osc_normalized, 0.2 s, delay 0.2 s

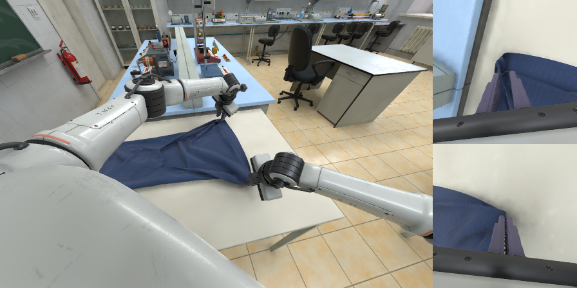R 451 81 831, 29 28 -92, -66 -63 -40, 3. L 701 366 879, 33 33 -88, -24 -88 -42, 22. Base. Head 32 46. Camera 138 43 1337, 59 37 -72, 53 -85 0

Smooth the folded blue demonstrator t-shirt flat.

[0.000, 0.000, 0.000, 0.000, 0.000, 0.000, 0.96, -0.028, -0.066, 0.016, -0.074, -0.007, 0.186, 0.56, 0.000, 0.000, 0.000, 0.000, 0.000]
